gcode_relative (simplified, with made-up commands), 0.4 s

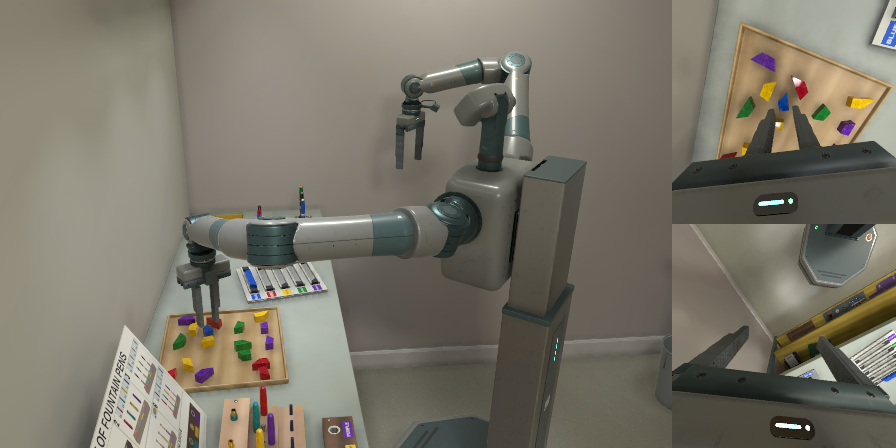R 469 -358 304, 0 0 -100, 0 100 0, 128. L 591 520 58, 0 0 -100, -32 -95 0, 32. Base. Camera -452 1459 886, 52 -77 -38, -83 -56 0

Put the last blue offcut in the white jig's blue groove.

T2 G91 G1 X0.9 Y0.4 Z-15.1
